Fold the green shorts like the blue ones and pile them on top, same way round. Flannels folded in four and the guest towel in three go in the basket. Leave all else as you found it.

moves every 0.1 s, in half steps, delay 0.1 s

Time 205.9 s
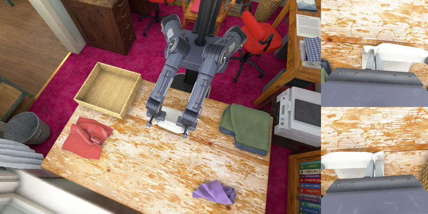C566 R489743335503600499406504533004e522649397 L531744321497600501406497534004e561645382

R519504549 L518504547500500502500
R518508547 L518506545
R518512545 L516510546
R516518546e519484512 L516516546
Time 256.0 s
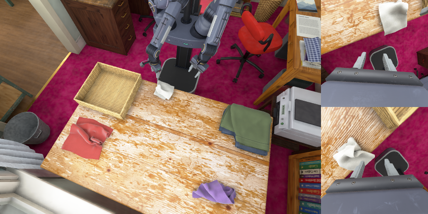C566 R484741425499600499449500586060e524633472 L550728414474597500431482570050e585608456

R503502512494464510500 L490514509480520493500
R503502512494462510500 L492514508480518493500
R501502512494464508500 L489514507480518495500
R503504512494464508500 L489516507478520495504
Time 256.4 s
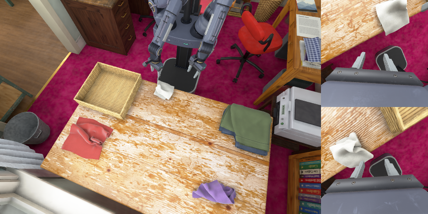C566 R484741427493600494428499569060e524629476 L548730415478597489441496581054e582608457

R502504510494462510500 L489516507478520493500
R502504510494462510500e501486512 L490516509480518493500
R502504510496464509500e497486511 L489516507480518493500
R505506511496464509500e490482511 L489518507480520495504
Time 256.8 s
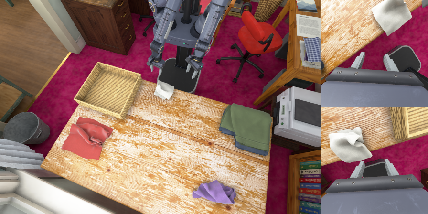C566 R485742429490599488413497550060e523626477 L546733416480596478452510587058e577608458

R502506510494464508500e482480511 L489518507480518495500
R502506510494464508500e480480509 L489518507480518495500
R502506510494464510500e473480507 L487518507478520493500
R504506507494464510500e470480505 L487518507478518493504
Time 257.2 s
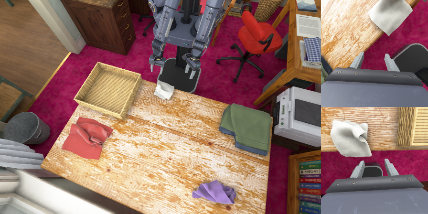C566 R486743431488597481403493525060e520623479 L544737417480592467466525591062e569609458

R504506507494464508500e466482504 L487518505480518493500
R502508510494464508500 L489520505480518495500
R504508509494464508500 L489518505480518495500
R504508507494464510500 L487520507480520495505
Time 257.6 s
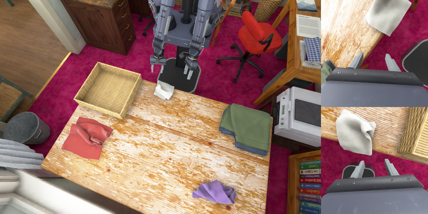C566 R486744432487596474401486499060e512619479 L541741418479587456480540589066e557613458

R502508508493464512500 L485520508478520495500
R502508508491466513500 L487522507480518495500
R504510507489470515500 L485522508481518497500
R503510505486470518500 L485524508481520499505
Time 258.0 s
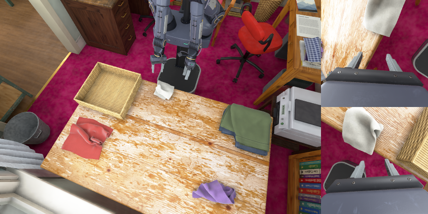C566 R487745433487593465406478474060e503618479 L538745419476581447494553584071e545620458

R503514505484470518500 L486526510483520498500
R504516507484470518500 L486528510483520498503
R504518507484470518500 L484528510481520499500
R504518507484472518500 L486528510483518498500
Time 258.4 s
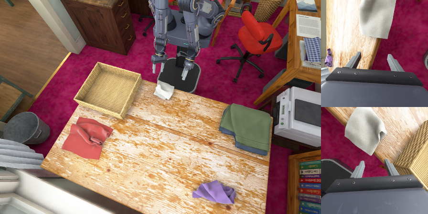C566 R488748434484587453418462458060e500621475 L535750420469574441507564577079e534631457

R503514505490482511500 L491520506489512499500e490530486
Le524502471
R500502500499498502500 L500502500498500500500e535490468
R500508502494490508500 L495512505492508500503e507514478
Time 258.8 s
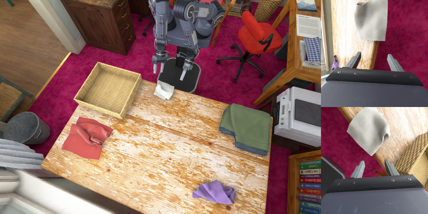C566 R488750435484582444428452450060e501625472 L533754421464570438514570570079e531639454

R501516506489480513500 L488522509487514499500e483540490
R501514506490482511500 L489520507489512499500e494530485
Le520506474
Le535492468
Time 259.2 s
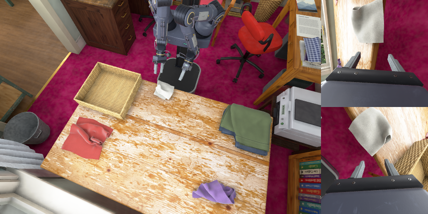C566 R488752436485577438437445446060e503630468 L531757422460566436519574564082e530645449

R502508501496492507500 L497508503496506499500
R503518503489480515500 L489520507487514499505e491536488
R503522505486472518500 L484528508483518498500e486554487
R503522503486470518500 L483526506483520498500e499552480
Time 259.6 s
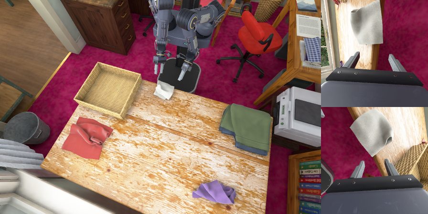C566 R489754436486574434444439444060e505634466 L530758423457563435523577560087e533649445

R505516503489478513500 L489518505487514499500e514534474
Le533510467
Le540498469
R500504502497494503500 L496504501496504501503e529504476
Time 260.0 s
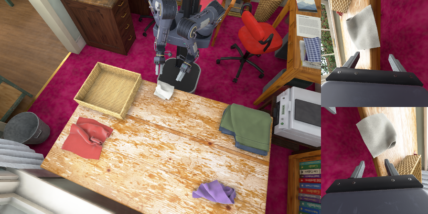C566 R489756436490568427459430441060e508643461 L528762423452558434529581550087e535657439

R500512502490484511500 L488512503489512499500e507520488
R502518500485476516500 L484518502485516500500e486536501
R503520497482478517500 L484518500486512503500e483538504
R503518495482482517500 L483516498489506505500e494536500
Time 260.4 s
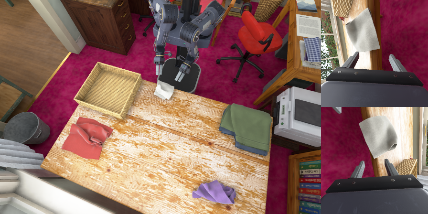C566 R490758436493563422470425442060e511650459 L526764423448554434532584543090e537662436

R502516491481484515500 L484514496489500507500e506532490
R503516487481486515500 L484514494490500509500e509530487
R502518485479486516500 L483514492490500509500e511528487
R502516483479486516500 L483512490490500509500e512528489
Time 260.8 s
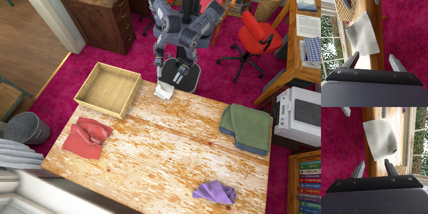C566 R490762434497551414486414450060e516664456 L522767422444546431529589535090e537670435

R502516483481486513500 L483510490490500509500
R502514485484490510500 L486508493493500506500
R500508494491494506500 L493504498497500503500
hold
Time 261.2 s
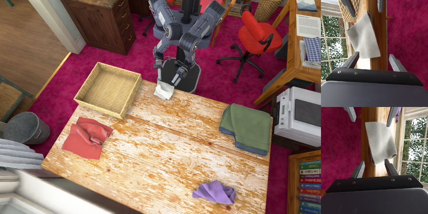C566 R491765430501538408499408462060e518676456 L519769420441538428524592529090e538676434

hold
hold
R500504494 L493506496e507492494
R502506485 L486510487e514496490
R503506479500502500500 L483510484e511496493
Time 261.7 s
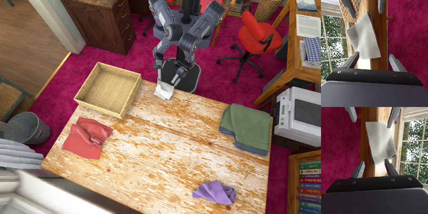C566 R491765429501537407501407463060e518677456 L518769419441537428524593529090e538677433

R501506481 L484506485e503488497
R500506484 L484504487
R500504484 L486502487
R501502481 L484502485
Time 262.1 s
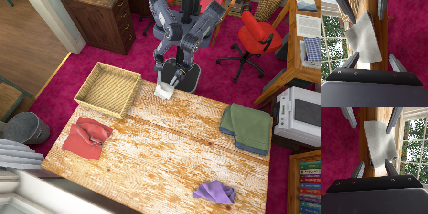C566 R491766424501537407500407463060e518676456 L514771415441537428524593529090e540676433

R501502481 L484500485500502500495
R500500485 L489498488
R500500492500500500495 L494498493500500500487
L498496499
